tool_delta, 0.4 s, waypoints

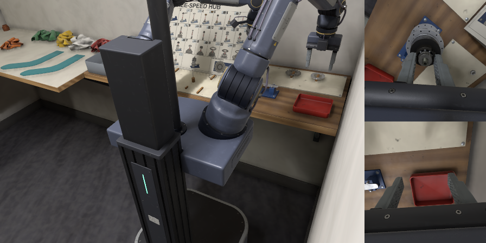R 488 521 1030, 0 100 0, 86 0 -51, 72. L 252 495 1112, 0 100 0, -3 0 100, 28. Base. Camera 1501, -5 58 81, 100 9 0

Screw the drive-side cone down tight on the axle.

R500500500 L500500500500500447500 B500500500
